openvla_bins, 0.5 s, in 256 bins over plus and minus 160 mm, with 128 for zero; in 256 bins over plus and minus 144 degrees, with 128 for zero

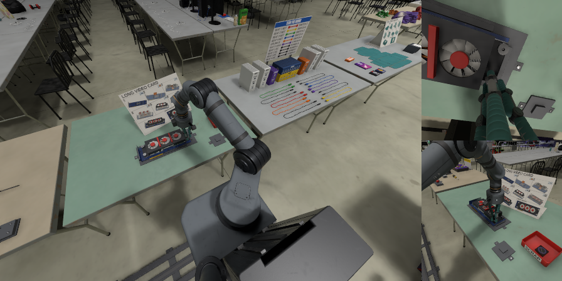R -156 -27 950, 0 60 80, 5 -80 59, 19. Base. Camera 801, 0 -59 -81

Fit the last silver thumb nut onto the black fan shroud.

128 131 132 128 128 128 18 128 128 128
